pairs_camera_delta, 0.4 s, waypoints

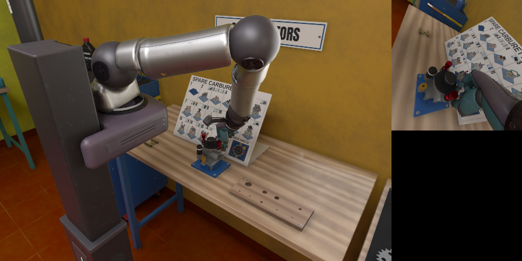R 105 62 1046, 3 87 50, -24 -48 84, 6, tips 14 33 123, 15 62 124, 7 45 63, -10 43 56, -22 42 51. Base. Camera 657, -2 -87 -48

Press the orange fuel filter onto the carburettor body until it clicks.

position x=+0 y=-1 z=+1 rotation rx=-0.2 ry=-0.2 rz=+0.2 grip=+5 thumb thumb_x=+0 thumb_y=-4 thumb_z=+0 index index_x=+0 index_y=+4 index_z=+0 middle middle_x=+0 middle_y=+0 middle_z=+0 ring ring_x=+0 ring_y=+0 ring_z=+0 little little_x=+0 little_y=-1 little_z=+1 | base forward=+0 left=+0 turn_left=+0.0
